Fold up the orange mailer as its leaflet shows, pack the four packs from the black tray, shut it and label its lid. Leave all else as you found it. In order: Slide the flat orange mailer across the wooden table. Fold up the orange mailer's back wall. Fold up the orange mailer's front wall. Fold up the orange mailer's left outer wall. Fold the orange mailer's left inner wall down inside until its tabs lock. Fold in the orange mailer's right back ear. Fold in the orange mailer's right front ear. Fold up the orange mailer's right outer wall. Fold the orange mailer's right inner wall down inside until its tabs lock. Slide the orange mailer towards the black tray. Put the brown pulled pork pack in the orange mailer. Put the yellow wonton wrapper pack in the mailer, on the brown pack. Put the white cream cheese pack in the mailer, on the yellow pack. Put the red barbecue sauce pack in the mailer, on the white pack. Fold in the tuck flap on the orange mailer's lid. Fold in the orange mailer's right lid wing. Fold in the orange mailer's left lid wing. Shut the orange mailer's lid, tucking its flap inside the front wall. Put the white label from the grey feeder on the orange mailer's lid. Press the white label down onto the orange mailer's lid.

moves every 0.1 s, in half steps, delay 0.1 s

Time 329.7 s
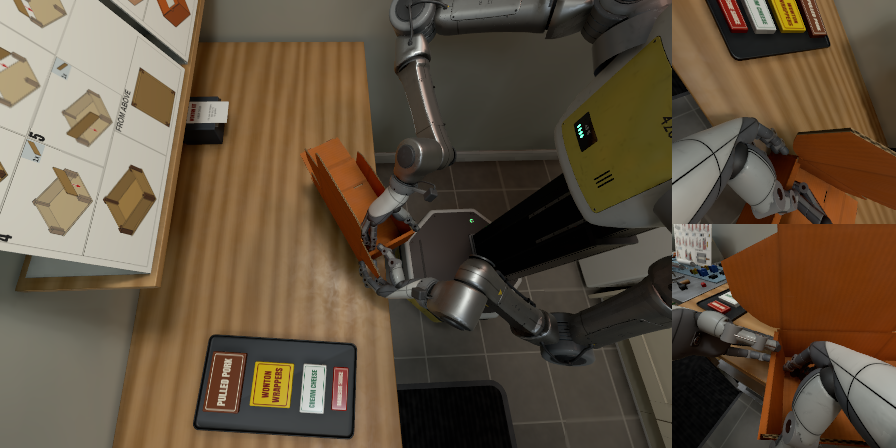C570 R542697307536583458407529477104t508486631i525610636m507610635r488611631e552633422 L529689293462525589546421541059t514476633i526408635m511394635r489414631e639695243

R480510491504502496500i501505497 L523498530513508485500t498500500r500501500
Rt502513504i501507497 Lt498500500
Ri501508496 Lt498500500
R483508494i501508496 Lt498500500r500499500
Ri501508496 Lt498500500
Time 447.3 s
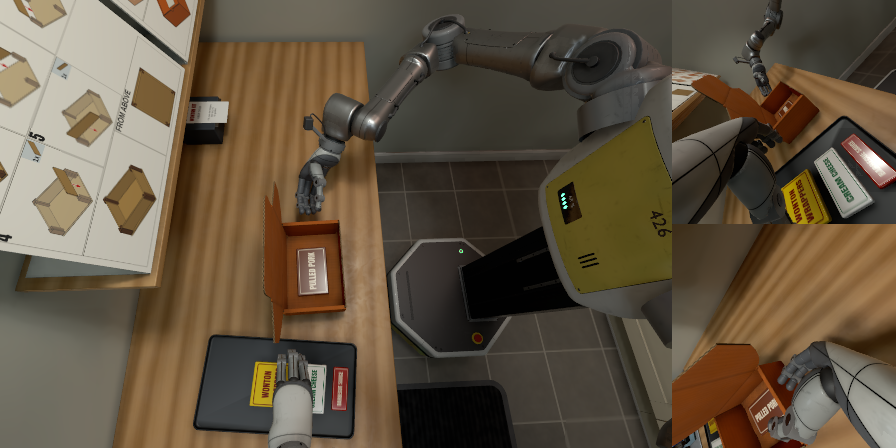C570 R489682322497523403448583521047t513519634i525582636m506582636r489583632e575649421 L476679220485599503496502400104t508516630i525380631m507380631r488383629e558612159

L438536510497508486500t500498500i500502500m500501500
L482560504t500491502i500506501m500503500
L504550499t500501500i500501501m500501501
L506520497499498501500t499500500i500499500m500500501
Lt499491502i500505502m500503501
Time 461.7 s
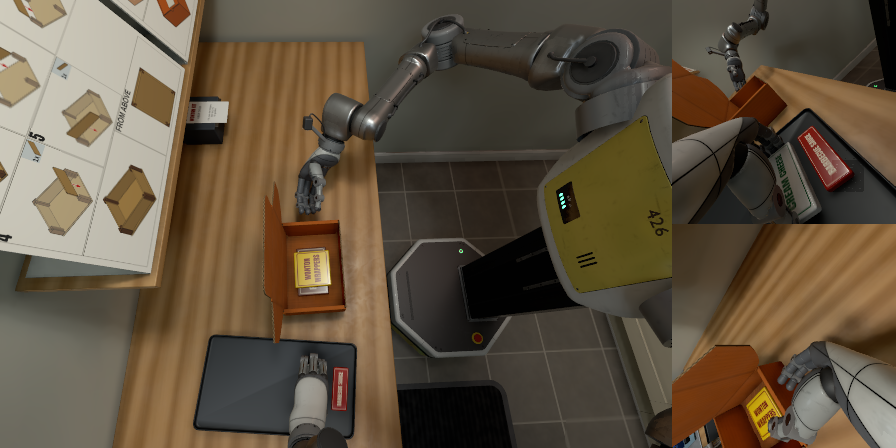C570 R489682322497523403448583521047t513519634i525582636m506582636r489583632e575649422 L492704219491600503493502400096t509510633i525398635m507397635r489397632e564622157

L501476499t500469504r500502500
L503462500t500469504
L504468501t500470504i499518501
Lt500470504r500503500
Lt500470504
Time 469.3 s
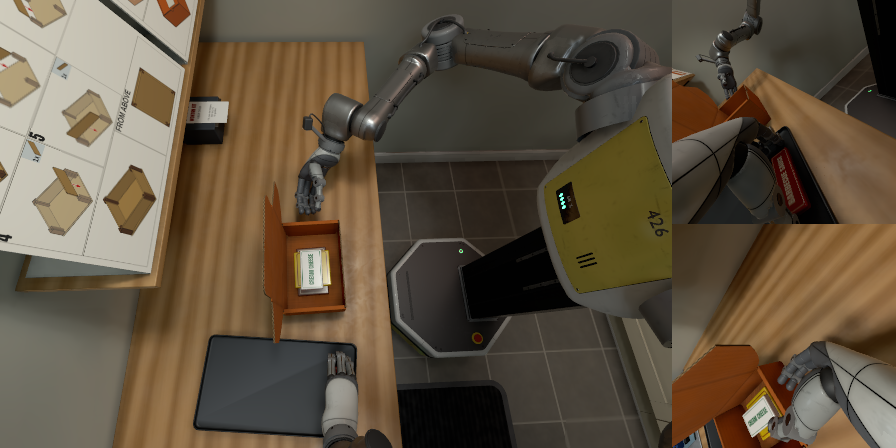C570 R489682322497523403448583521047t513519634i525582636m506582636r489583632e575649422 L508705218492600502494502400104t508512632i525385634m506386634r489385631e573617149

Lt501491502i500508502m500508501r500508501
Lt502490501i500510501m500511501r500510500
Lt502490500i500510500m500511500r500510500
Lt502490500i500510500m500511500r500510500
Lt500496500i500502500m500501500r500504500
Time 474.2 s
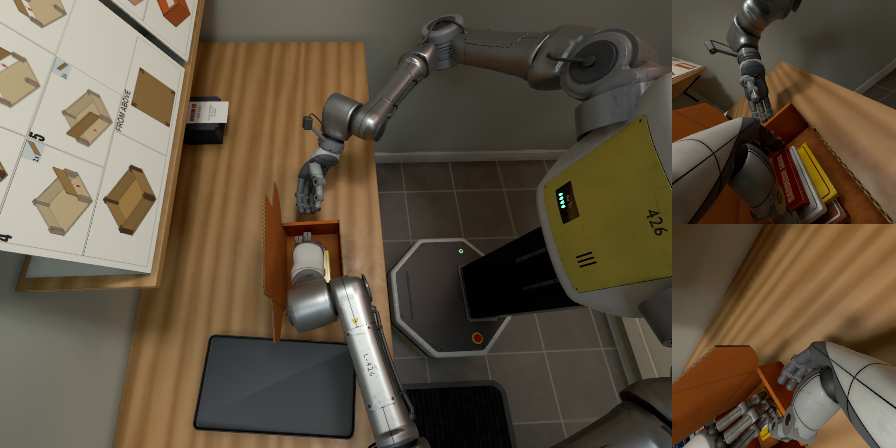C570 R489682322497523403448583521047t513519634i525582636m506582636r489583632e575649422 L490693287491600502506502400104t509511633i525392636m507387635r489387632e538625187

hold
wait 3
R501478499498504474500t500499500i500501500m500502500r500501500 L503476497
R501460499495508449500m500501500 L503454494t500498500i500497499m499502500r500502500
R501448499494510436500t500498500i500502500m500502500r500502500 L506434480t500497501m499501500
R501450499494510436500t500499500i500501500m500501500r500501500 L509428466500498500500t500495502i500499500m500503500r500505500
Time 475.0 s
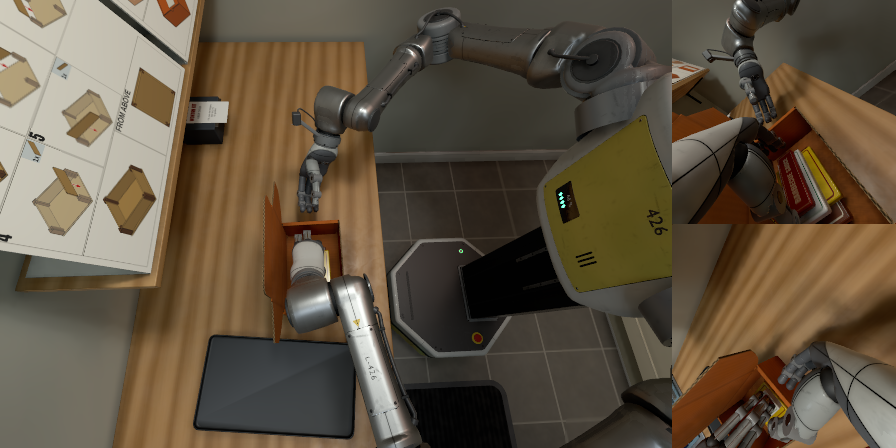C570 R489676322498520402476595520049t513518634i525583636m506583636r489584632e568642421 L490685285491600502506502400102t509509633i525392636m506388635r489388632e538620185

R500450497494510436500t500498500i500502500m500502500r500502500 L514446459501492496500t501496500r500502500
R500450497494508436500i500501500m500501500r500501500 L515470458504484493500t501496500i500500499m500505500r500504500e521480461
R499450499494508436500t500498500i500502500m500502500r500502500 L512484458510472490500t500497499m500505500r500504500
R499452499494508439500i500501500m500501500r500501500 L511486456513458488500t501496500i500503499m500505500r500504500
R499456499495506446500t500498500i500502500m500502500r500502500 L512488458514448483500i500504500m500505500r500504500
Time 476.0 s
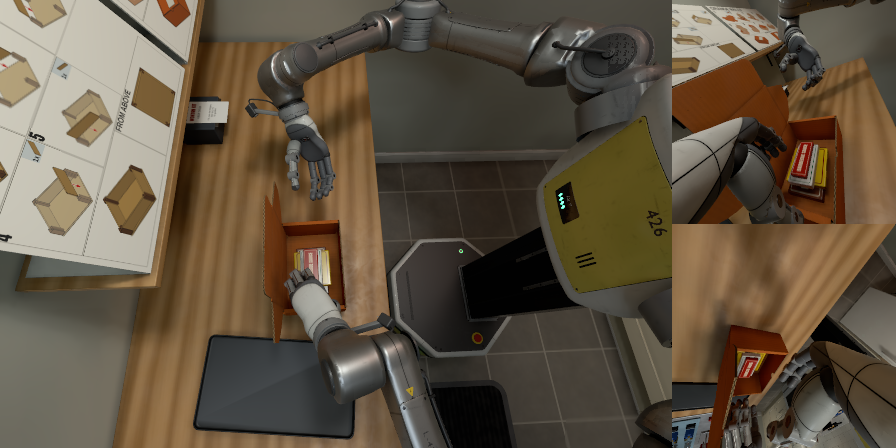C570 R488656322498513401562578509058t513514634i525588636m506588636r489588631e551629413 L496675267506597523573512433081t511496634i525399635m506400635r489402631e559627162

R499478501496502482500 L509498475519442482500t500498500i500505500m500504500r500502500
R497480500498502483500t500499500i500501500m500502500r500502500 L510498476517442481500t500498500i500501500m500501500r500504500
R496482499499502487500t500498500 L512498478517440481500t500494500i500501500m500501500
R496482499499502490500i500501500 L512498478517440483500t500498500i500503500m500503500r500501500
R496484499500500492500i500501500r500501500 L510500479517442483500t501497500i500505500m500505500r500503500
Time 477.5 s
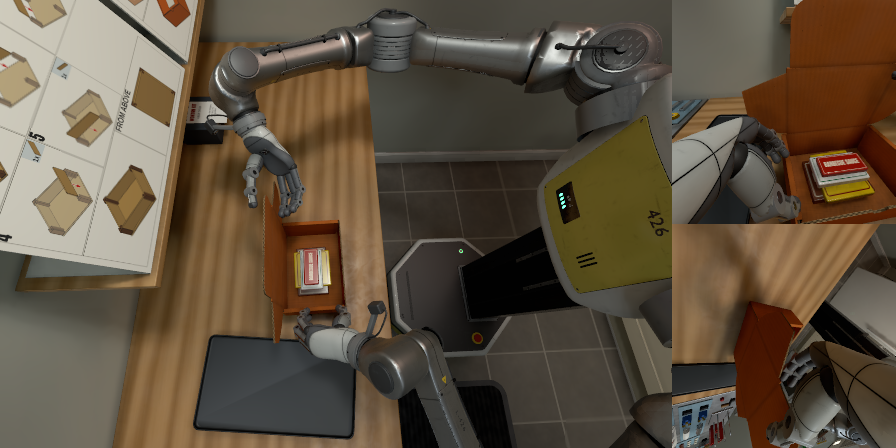C570 R471648306499510401569572506058t513514634i525588636m506588636r489590631e534625392 L498684259496585553597492521055t513484634i525413635m506413635r489412631e576656166

R502500490 L503526497
hold
hold
Lt500502501
hold
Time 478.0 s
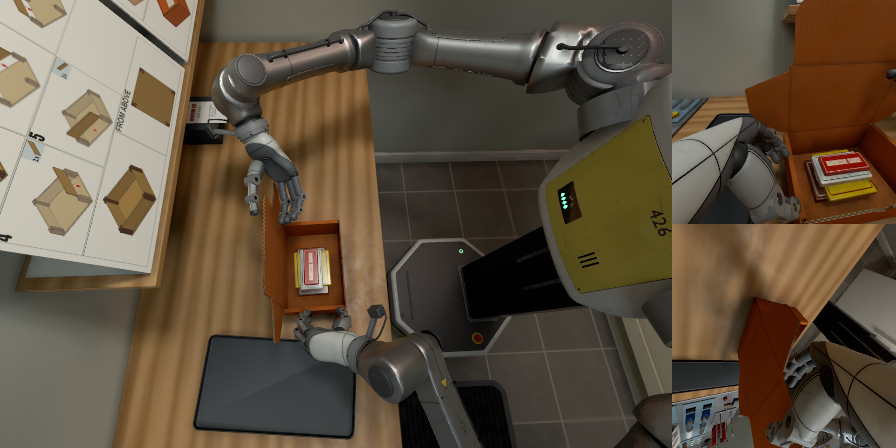C570 R471648304498510401568573506059t512513634i525588636m506588636r489590631e534625392 L497685258496584553597491521056t513485634i525414635m506413635r489412631e577656166

hold
Li499499500
R500500503
R499500504
Lt500502501
Li499499501
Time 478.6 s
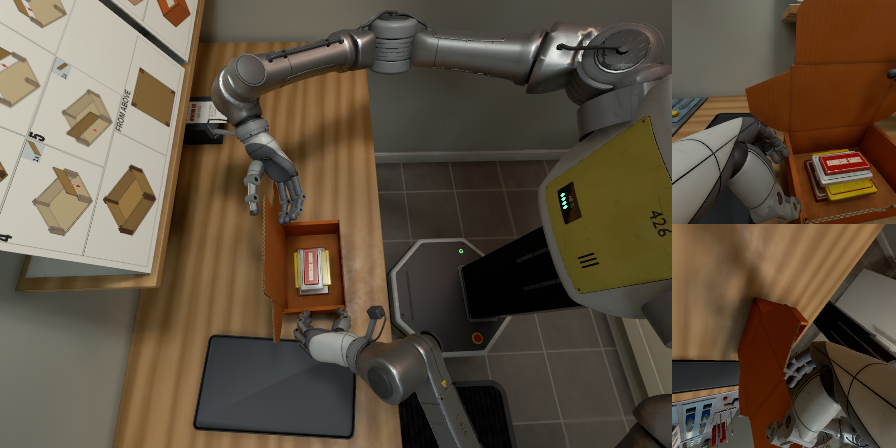C570 R471648304498510401568573506059t512513634i525588636m506588636r489590631e534625392 L497685258497584554597491521056t513485634i525413635m506413635r489412631e577656165

Li499498501
hold
R504500501501500513500t500501500i500499500m500499500r500498500
R513500502501500533500t500504500i500497500m500498500
R521498502503502547500t500502500i500498500r500498500 L504522507
R524498502503502552500t500504500i500497500m500498500 Lt500502500i499497500
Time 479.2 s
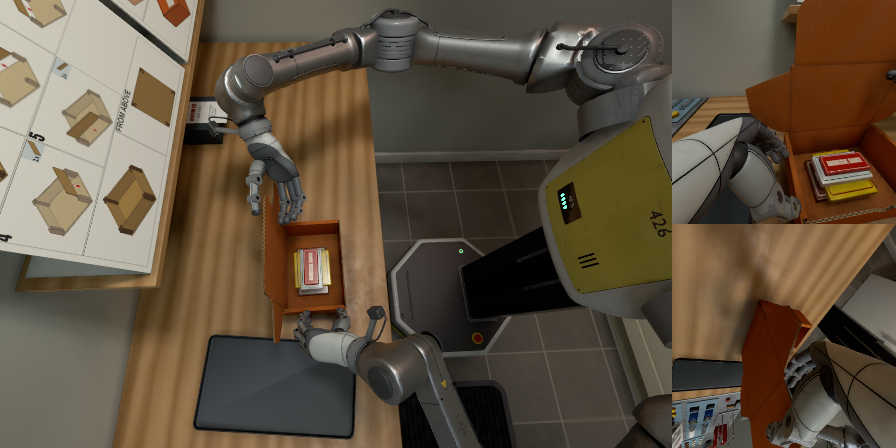C570 R472648304496511401556582506055t513515634i525586636m506587636r489588632e538626398 L497685258496584554597491521056t513485634i525414636m506413635r489412631e577656165

R521500502502504551500t500501500i500499500r500499500
R518502502503506550500r500499500
R518502502503510550500t500501500i500499500m500499500r500498500 Lt500503500i499497500
R520504503503512550500t500504499i500497499m500498499r500498500
R518506505502512551500r500497500
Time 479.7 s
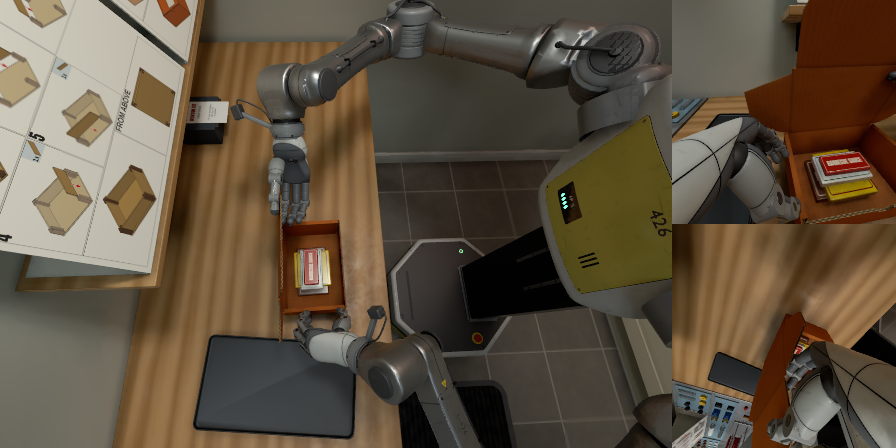C570 R477649304486510402514599508052t513517634i524585636m506585636r489586632e549630411 L497685258496584553597491521056t513486634i525414635m506413635r489412631e577656166

R515508505503510552500t500504500
R514510506503508552500i502497500m500499500r500497500
R513512504505504554500 Li499497500
R511516503505500554500i502497500m500499500r500495500
R507518504507498554500
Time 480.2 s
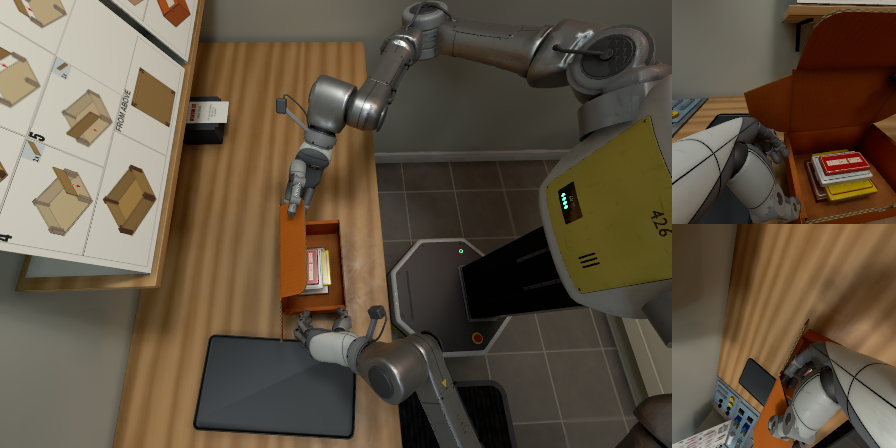C570 R481651305477505403469594512045t514521634i523582635m506583635r489582632e560640416 L497685258496584553597491521056t513485634i525413635m506413635r489412631e577656166

R504518504512494553500 Li500497500
R503520506516492551500e528540498
R500524506520492547500e523532498 Li500497500
R496526504520494539500 Lt499503501
R490528504518500530500
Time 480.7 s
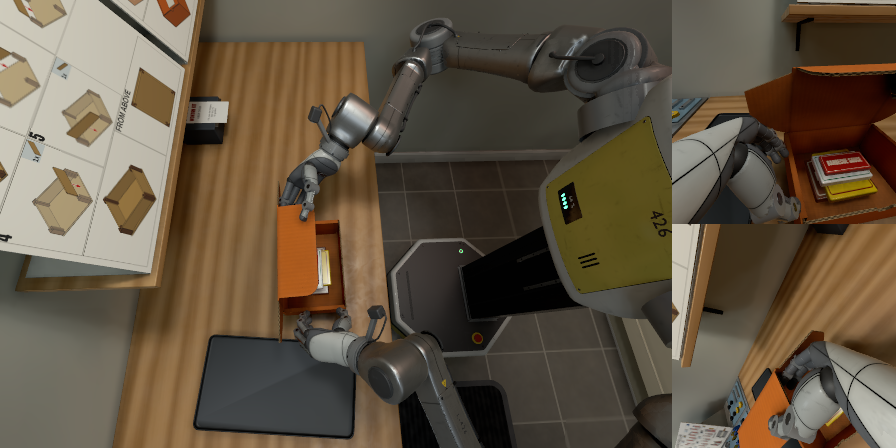C570 R483655305481508402431570519043t514521634i524577635m506583635r489578632e567649416 L497685258496584553597491521057t513485634i525412635m506413635r489412631e577656166

R489530503515504522500
R487530501511508512500 Lt499504501
R487526501510510504500
R490520501506510500500
Li500498501
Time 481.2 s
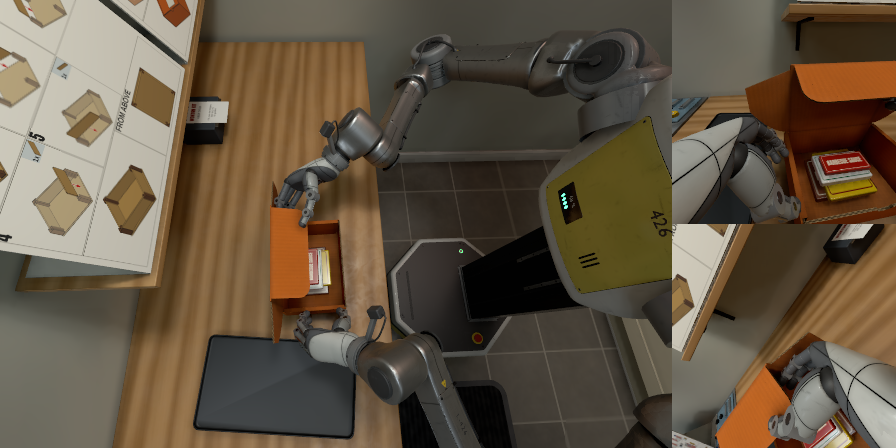C570 R480661306475517405423557530043t514521634i524577635m506583635r489578632e569657411 L497685258497584554597490521057t513485634i525412635m506413635r489412631e576656166

R499506504501502499500
R500500506t500502499
R501498504t500504499i500501500m500497500r500499500 Lt499504500
R503494506r500498500
R504492507t500504500
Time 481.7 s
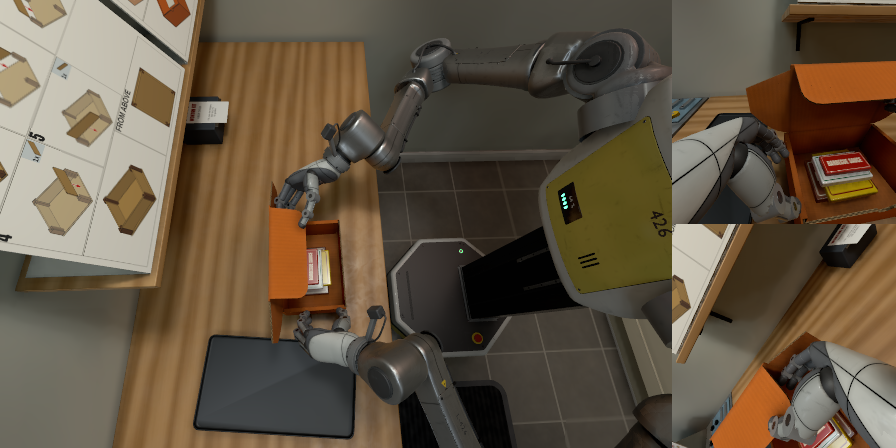C570 R481661306474518405424557531043t514521634i524579635m506581635r489578632e569657411 L497685258496584553597491521057t513486634i525413636m506413635r489412631e577656166

R505490509t500501500i500501500m500501500r500502500
R507488510t499497500i500505500m500504500r500507500 Li501497500
R507488516t499496500i500506501m500505501r500508500
R508488528i500504501m500503501
R510488545t500498500i500503500m500503500r500504500e520470539
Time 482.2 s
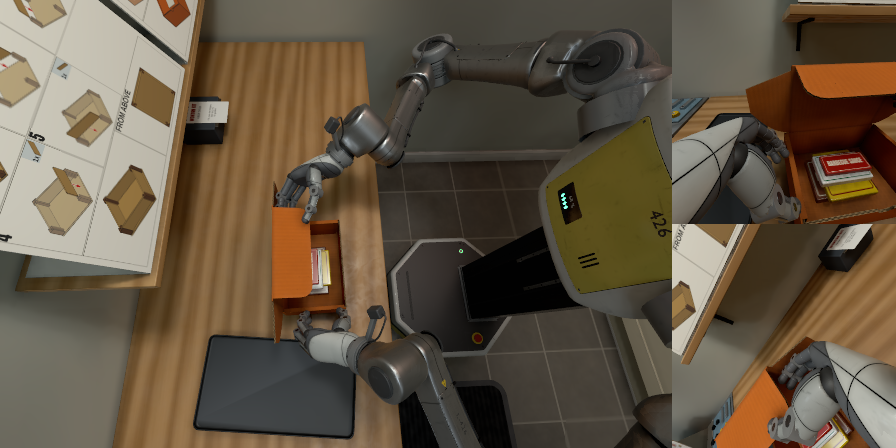C570 R482658309474518405424557532052t513516634i524584635m506584635r489584632e571654415 L497685258496584553597491521057t513486634i525413636m506413635r489412631e577656166

R514492555503500506500t500498500i500502500r500503500e532470544
R514500561510502513500
R514508561518504524500t500499500i500502500m500502500r500502500
R514518561525504537500m500501500
R514526558532504547500 Li500497500
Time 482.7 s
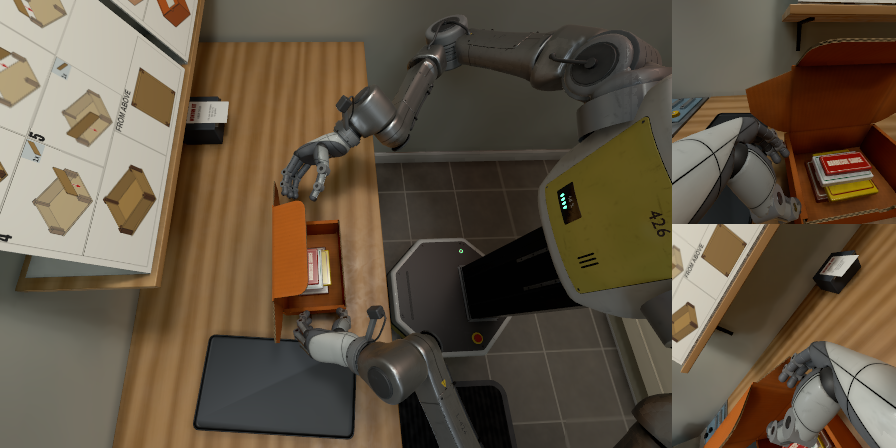C570 R486658323469523408418543538057t513514634i524587635m506587635r489588632e583652424 L497685258496584553597491521057t513486634i525413635m506413635r489412631e577656165

R513532554536506552500
R511528540527506540500
R505518520512504521500
hold
hold
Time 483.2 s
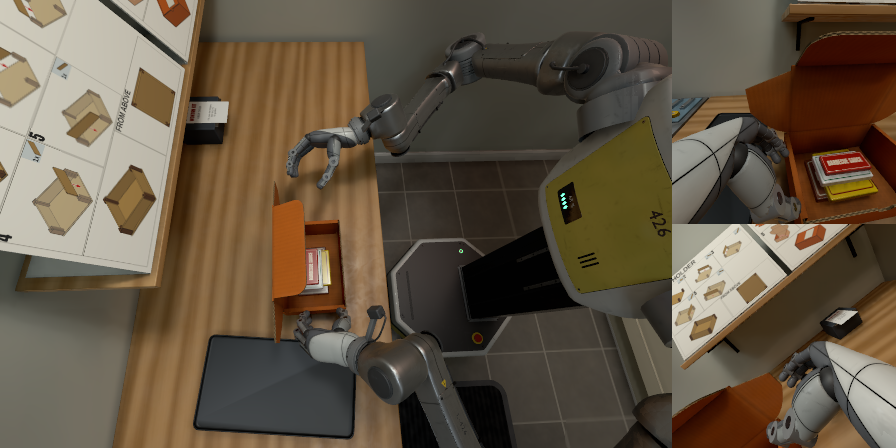C570 R488664334458531415412506547058t513514634i524588635m506587635r489588632e596662421 L497685258497584553597491521057t513486634i525412635m506413635r489412631e576656165

Li500498500
hold
hold
hold
R500500500
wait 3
R455504502t500498500i500502500m500503500r500502500e462490492 Lt499503501
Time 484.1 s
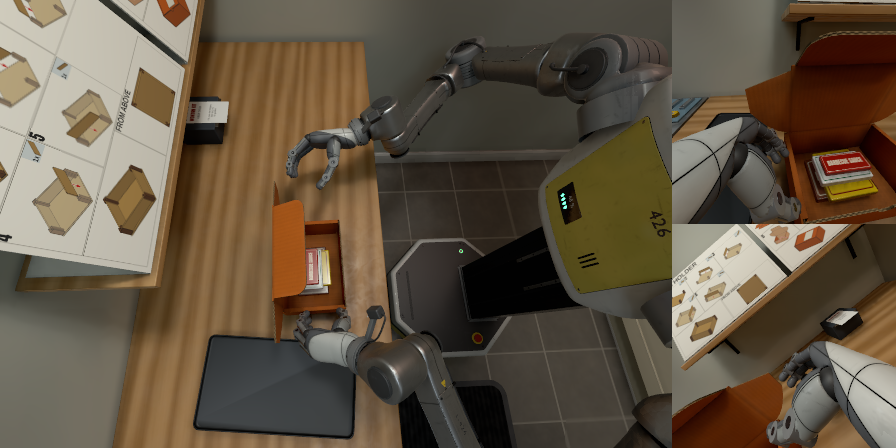C570 R487664333457531415412507547058t513514634i524588635m506587635r489588632e596663421 L497685258497584553597491521057t513486634i525413635m506413635r489412631e576656165

R414508497e430490479 Li500498501
R423508469m500502500
R466506441
R508502442
R535500458 Li500497500
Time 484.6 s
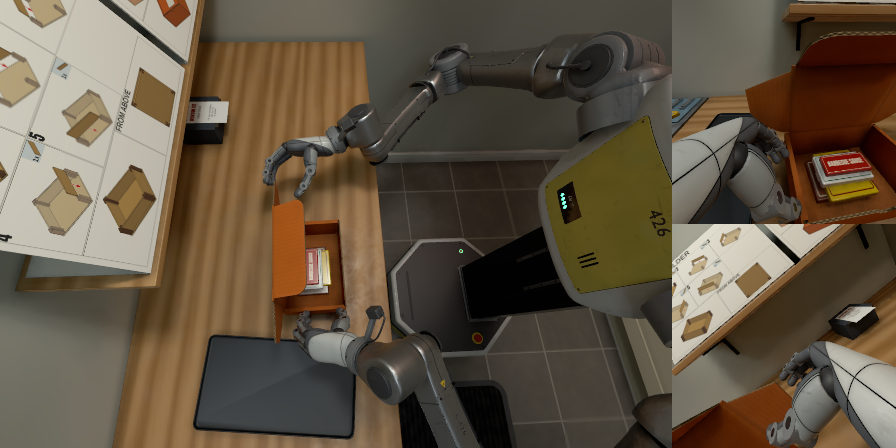C570 R474666325458531415412507546062t512512634i524590635m506590635r489590632e584666412 L497685258497584553597491521057t512487634i525413636m506413635r489412631e576656166

R553502474e523520492 Lt500502500
R563504479e533518499
R564508480e537520498
R558510477
R546510464
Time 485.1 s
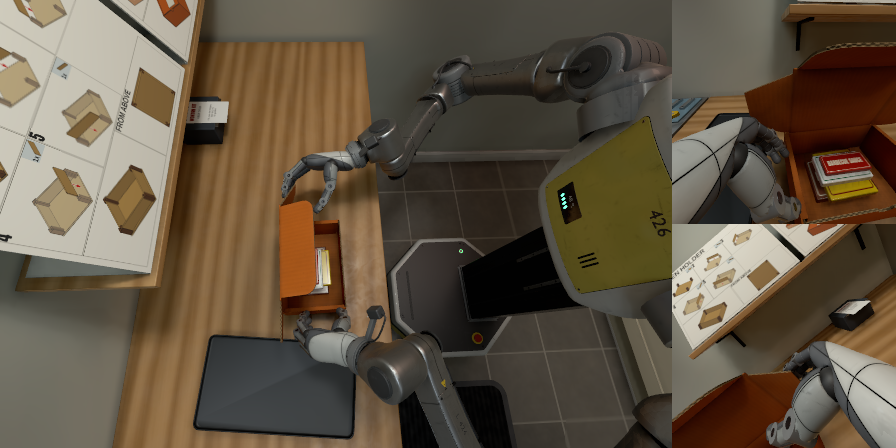C570 R489667318457531415412507547062t512512634i525590635m506591635r489593632e592672411 L497685258497584553597491521057t513486634i525412635m506413635r489412631e577656165

R535508450m500498500r500497499
R517504440e485528456
R501500435i500498500r500501500e468522453
R484502437i500496500e459518448
R473504440e456516448
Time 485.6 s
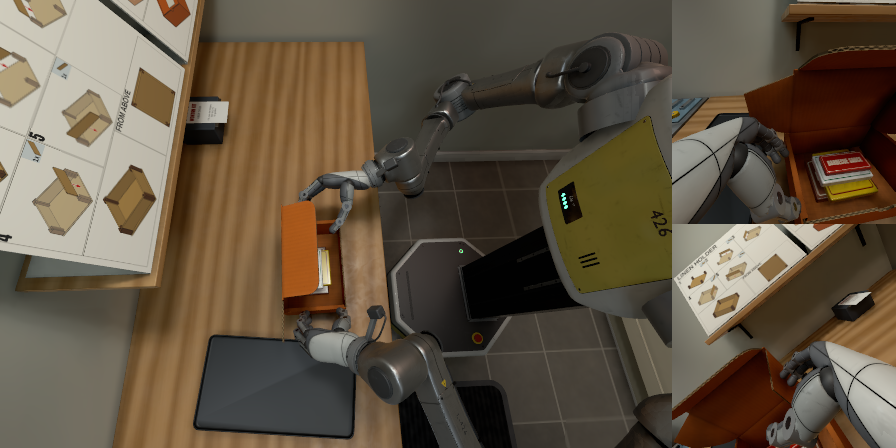C570 R494668305457531415412507547063t512512634i525593635m506590635r489590631e589679399 L497685258497585553597491521057t513486634i525412635m506413635r489412631e576656166

R459506451i500496501e453508454
R448504464e451500461 Li500499500
R445502478e454492472
R452502491i501501500
R473502498i501502499m500501500
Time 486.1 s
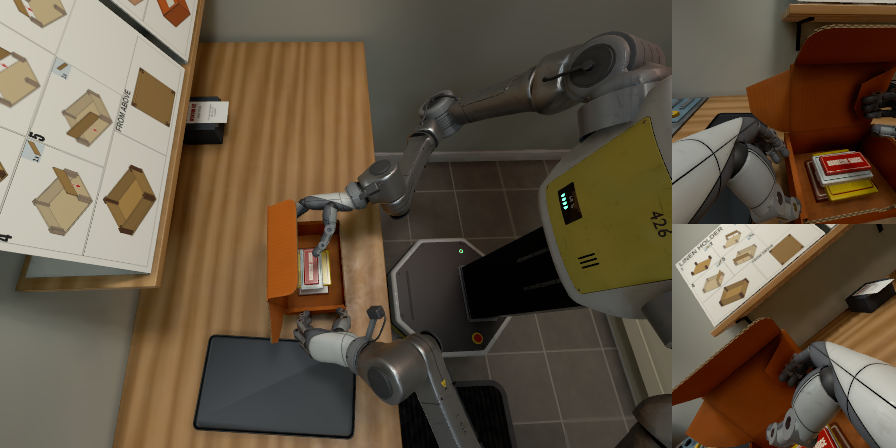C570 R482669294457531415412507547060t512512634i525587636m506589635r489591631e578679390 L497685258497584553597491521057t513486634i525412635m506413635r489412631e576656166

R497500503i500502499
R538494513m500503500 Lt500502500
R570490530e549504536
R571492554e557494556
R547496572m500499500e554482568 Lt500501500i499499501
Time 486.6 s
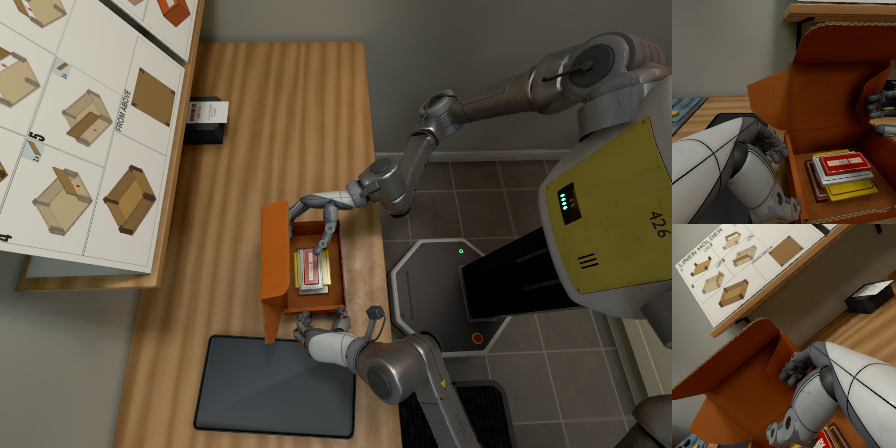C570 R490668298457531415412507547062t512512634i525589635m506591635r489591631e586679396 L497685258496584554597491521057t513486634i525413635m506413635r489412631e577656166

R517500587m500499500e545470573
R498500590501498499500m500499500r500499500e535458574
R494500575507496499500m500499500e514448570 Lt500501501
R495500552516490496500t500501500i500499500
R498502532529482489500r500499500 Lt500500501
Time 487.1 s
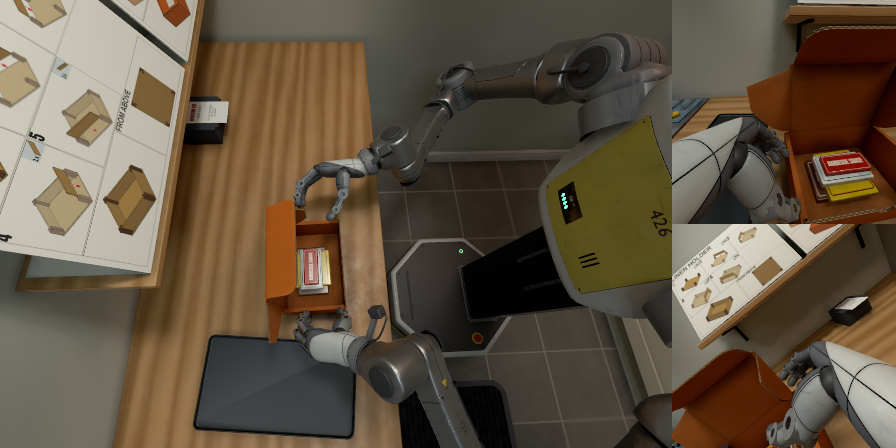C570 R493668318459534415411506545061t512512634i525589635m506590635r489590631e591667415 L497685258496584553597492521057t513486634i525413636m506413635r489412631e577656166

R497502523541474485500m500499500r500499500
R495504518548468484500t500504500i500497500
R497506514553466483500t500501500i500499500m500499500r500499500 Li500499500
R498508513553468483500t500504500i500498500m500499500 Li500499499
R498512510550470483500t500499500i500501500
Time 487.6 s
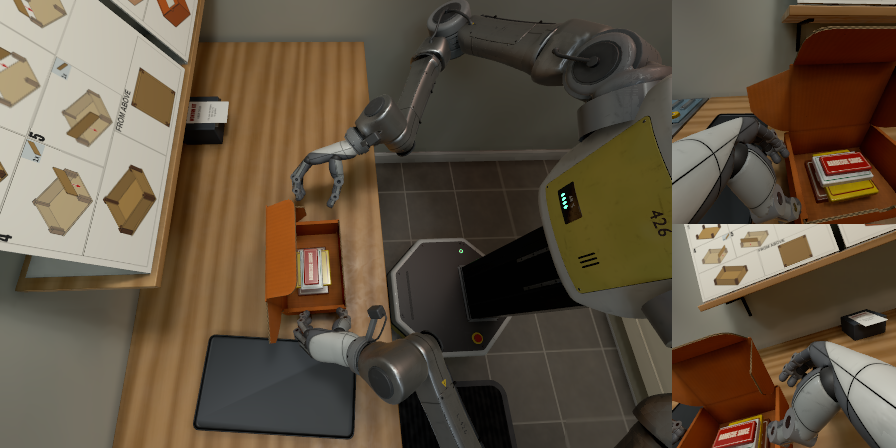C570 R493671323486569429403504523057t513514634i525587635m506588635r489589631e572634427 L497685258496585553597491521057t513486634i525413636m506413635r489412631e577656166

R500518506540476487500
R503522494526484492500e456460484
R505532462513492496500 Lt500500501
R504538435
R502528448 Li500501501
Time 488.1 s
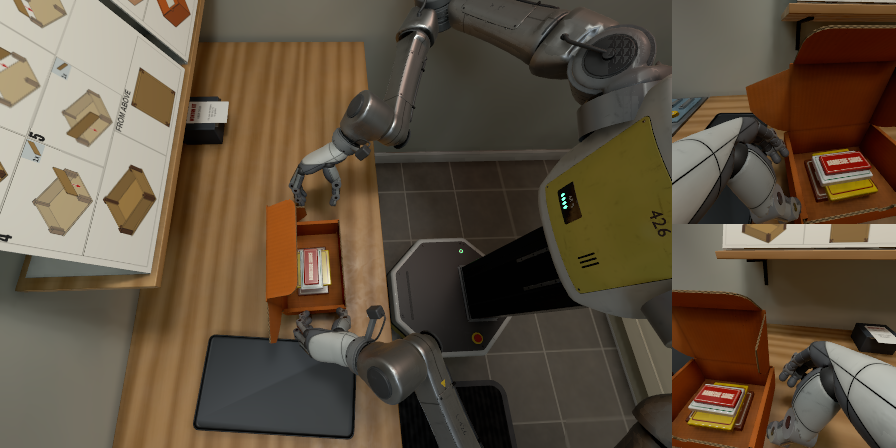C570 R494678320502585447401508510058t513514634i525588635m506588635r489589631e560629421 L497685258497585553597490521057t513485634i525412635m506413635r489412631e576655165

hold
hold
Lt500499500
R500502500 L504520507
R499516501 L504512510
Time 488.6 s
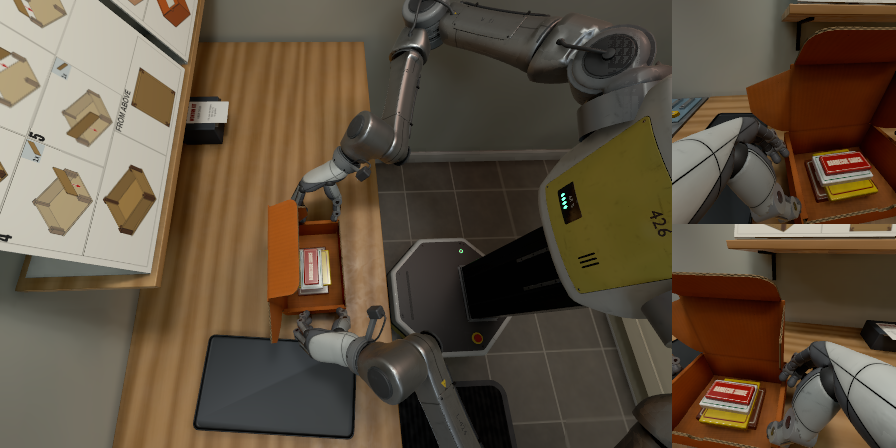C570 R494681315502585447401508510058t513514634i525588635m506588635r489589631e559631419 L497685258497584553597491521057t513486634i525412636m506413635r489412631e577656166

R499528504 L504498510e493500504
R500532506 L504474499e492482491
R503528506 L503452480500500503500r500501500
R506528503t500501500 L501452458510494507500i500501500
R504530504 L497466445521486510500t500499500m500501500r500501500
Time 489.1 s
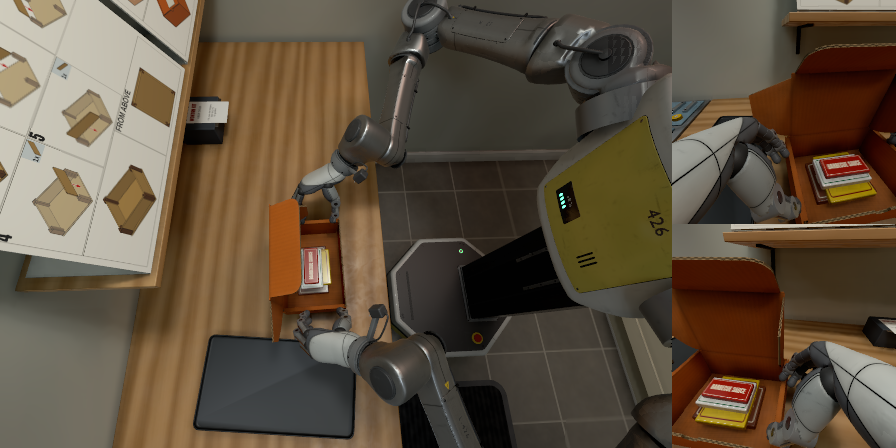C570 R494684315502584446401509510058t513514634i525588635m506588635r489589631e560633419 L498679256495584554597492522056t513485634i525413636m506413635r489412631e578652162

L495484443535476513500t500496500i500502500
Ri499498501 L493492449546470519500t500499500m500501500r500501500
Rt500500501 L494498456550466524500m500501500
L494498462552466525500
R504530504503498500500 L492498469548466524500
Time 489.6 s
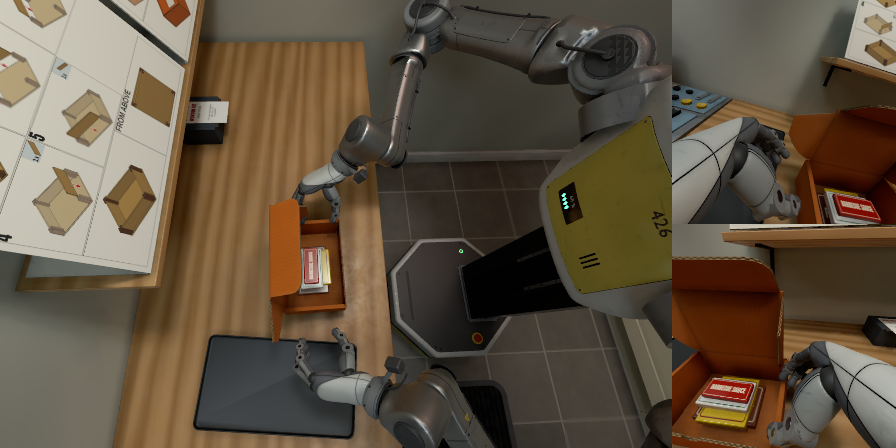C570 R494684315502584446401508510058t513513634i525588636m506588635r489589631e560634419 L495674243468558575591495542053t513484634i525415636m506414635r489413631e604668163

L486496474543470519500t500502500i500498500m500499500r500499500
L471482487529478513500t499503500i500496500m500497500r500497500e524558566
Ri499498500 L452470499515488507500t500501500i500499500m500499500r500499500e472524538
R503530503 L435468516t500503500i500497500m500497500r500497500e434506524
L430472531e423502527
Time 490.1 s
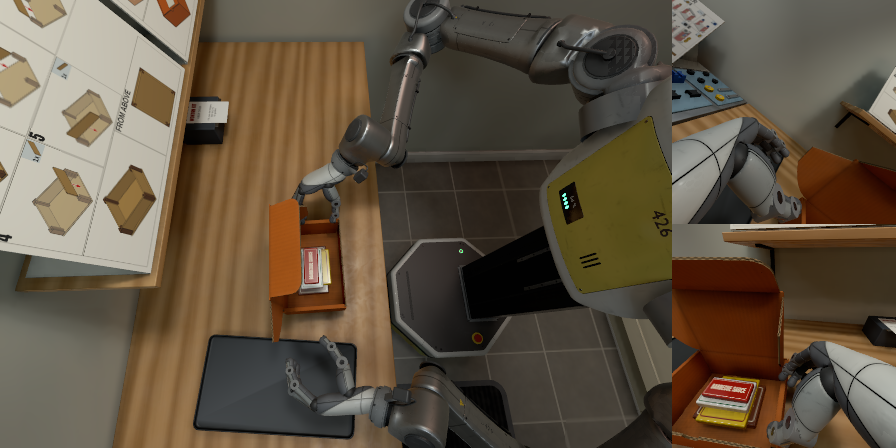C570 R494684315502584446401509510058t513514634i525588636m506588635r489589631e559634419 L487668239448531580582493556057t513486634i525412636m506412635r489411631e606680177

Ri498499500 L458484554e444512543
L496494571e475526555
L536500560e512530544
Rt500502500 L560500539e538526525
L566506528501500501500e551522515
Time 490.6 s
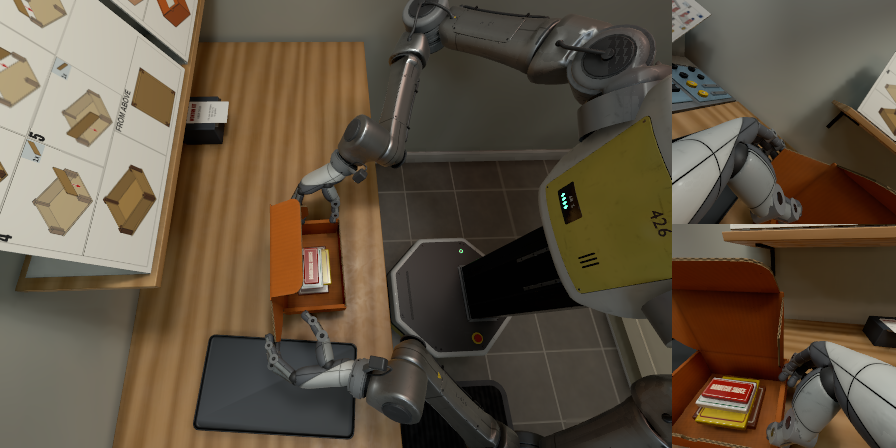C570 R493684315502584446401509509058t512513634i525588635m506588635r489589631e559633419 L484666252448532579582493557062t512488634i525410636m506410635r489408632e603685186

L560510528r500503500
Rt500502501 L549512542
L536510554r499504500
L517506564m500502500
L500500566i500502500r500501500e481516552
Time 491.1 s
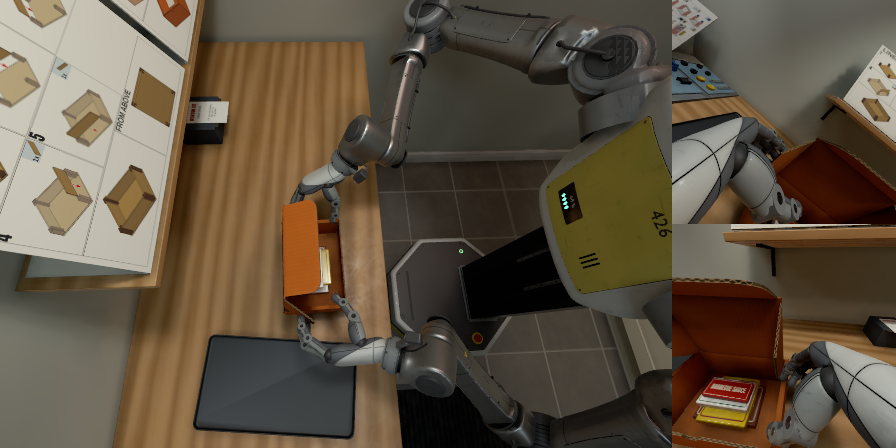C570 R494684315503584446401509509058t513514634i525588635m506588635r489589631e559633419 L497668262447531579582493557064t512488634i525408636m507409635r488411632e611691196

L480502566r500499500e464510549
Ri498498500 L472502560i500504500
L479502539r500499500
Li500503499
hold
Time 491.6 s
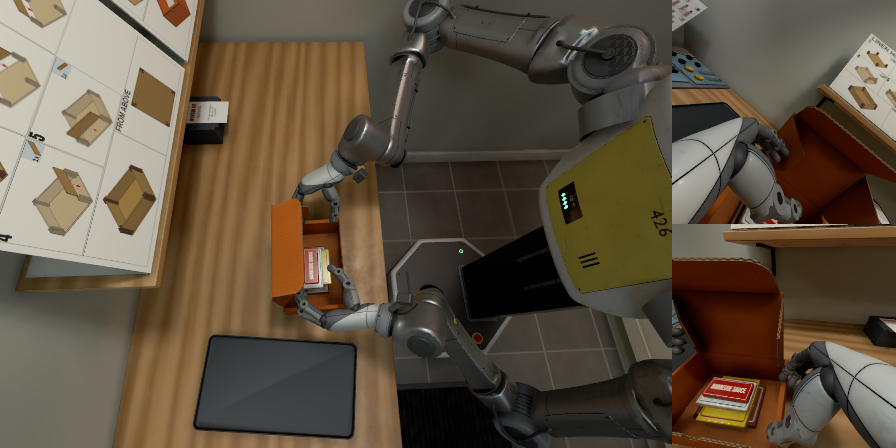C570 R493684315503584446401509509058t512514634i525588635m506588635r489589631e559633419 L494668275447531579582493557061t512488634i525411636m507411635r488410632e605693206

Rt500502500 L499500501
hold
L494502503
L474504511i500499501
L450506520
